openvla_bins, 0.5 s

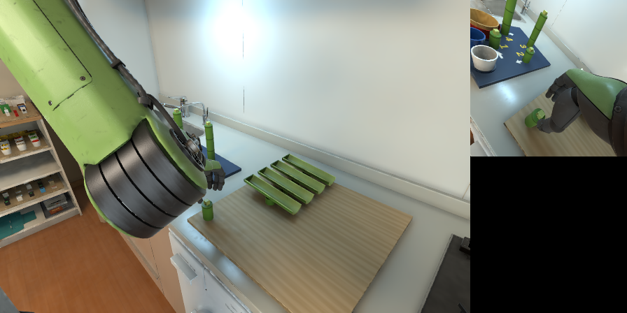R -83 101 715, 5 86 50, 41 -48 78, 49, tips 15 14 124, 21 79 125, 3 78 125, -13 79 122. Base. Camera 532, -3 -88 -48

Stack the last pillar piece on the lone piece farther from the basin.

128 135 130 127 127 129 110 128 133 129 128 124 128 129 125 129 128 124 128 128 128 128
